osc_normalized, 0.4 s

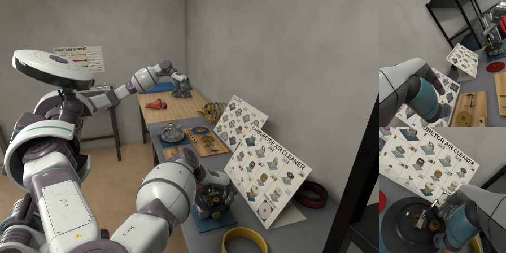R 610 -317 131, 11 -3 -99, 99 -13 11, 42, tips 22 27 153, 34 89 154, 9 89 154. L 748 446 309, 19 -34 -92, -44 81 -39, 12, tips 22 -35 153, 23 -81 155, 9 -54 92. Base. Camera 276 -925 774, 31 85 -43, 94 -35 -1

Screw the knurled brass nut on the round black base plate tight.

[-0.013, 0.071, -0.028, -0.109, 0.047, 0.360, 0.51, 0.000, 0.030, 0.000, 0.000, -0.035, 0.000, 0.000, -0.036, 0.000, 0.000, 0.000, 0.000, 0.000, 0.000, 0.000, 0.79, 0.000, 0.000, 0.000, 0.000, 0.000, 0.000, 0.000, 0.000, 0.000, 0.000, 0.000, 0.000]
